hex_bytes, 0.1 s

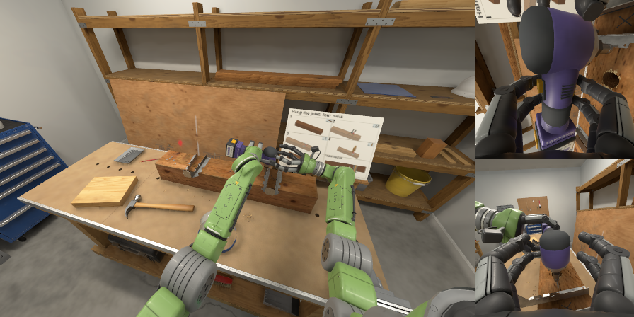R 178 426 559, -90 -11 42, 41 8 91, 75, tips 18 -46 147, 18 45 146, -18 45 147, -18 -46 147. L 79 443 598, 20 42 89, -17 90 -39, 44, tips 19 38 146, 18 -22 145, -18 -24 145, -18 32 146. Base. Camera 709, 0 62 78, 100 0 0

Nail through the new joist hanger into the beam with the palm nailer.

7EA8037FB80080080066080080080080080D80080080C8038007E97FC803815807800800800C41800800800800800800800800800800800800800800800
